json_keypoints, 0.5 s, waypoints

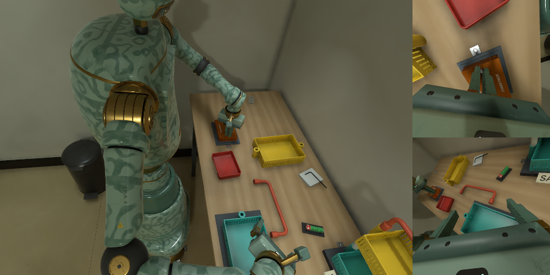R 449 -417 176, 42 68 -61, 68 -68 -29, 110. L 370 124 51, 0 -1 -100, -89 47 -1, 7. Base. Camera 204 -670 861, 5 68 -73, 100 -1 7
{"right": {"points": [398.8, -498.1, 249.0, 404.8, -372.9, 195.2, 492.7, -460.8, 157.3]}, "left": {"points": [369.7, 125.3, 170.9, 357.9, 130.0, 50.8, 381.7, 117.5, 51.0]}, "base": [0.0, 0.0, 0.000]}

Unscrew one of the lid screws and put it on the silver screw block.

{"right": {"points": [398.8, -497.8, 249.4, 404.9, -372.5, 195.5, 492.8, -460.5, 157.7]}, "left": {"points": [369.8, 125.3, 170.9, 351.8, 134.4, 50.8, 387.8, 113.1, 51.0]}, "base": [0.2, 0.0, 0.000]}
